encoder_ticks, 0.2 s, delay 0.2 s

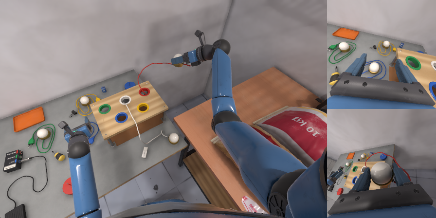R joints 11 42 71 49 -83 145, 759 -176 1208, 50 67 -55, 63 -72 -30, 61. L joints 12 -10 110 -15 -37 -161, 552 355 1039, 83 34 -44, 40 -92 3, 82. Torso joints 818. Base. Head -8 55. Camera 101 -10 1733, 57 -8 -82, -14 -99 0
2172,2531,2855,2606,1099,3694,61,2190,1935,3298,1879,1626,211,82,818,0,0,2048,1958,2673

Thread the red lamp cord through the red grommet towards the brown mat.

2102,2349,3024,2435,1198,3770,51,2218,2007,3129,1900,1635,186,82,818,0,0,2048,1958,2672
